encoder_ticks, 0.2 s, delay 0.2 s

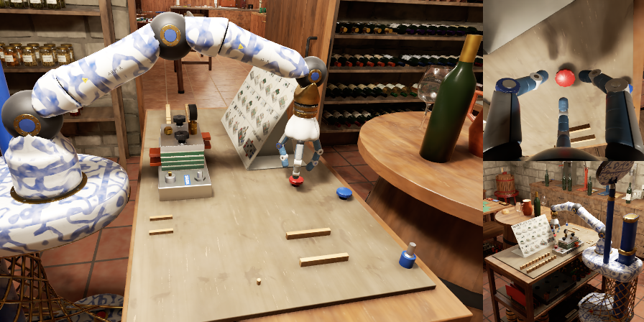R joints -3 55 -12 55 11 72 48, 669 -25 66, -1 1 -100, 57 -82 -1, 56, tips 0 -36 147, 31 18 147, -32 18 147. Torso joints 483. Base. Camera 324 -760 479, 22 86 -45, 97 -23 4
2014,2672,1911,2674,2169,2863,2590,56,0,-36,147,31,18,147,-32,18,147,483,0,0,2048

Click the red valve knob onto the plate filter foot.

2018,2699,1914,2683,2172,2827,2584,56,0,-36,147,31,18,147,-32,18,147,483,0,0,2048
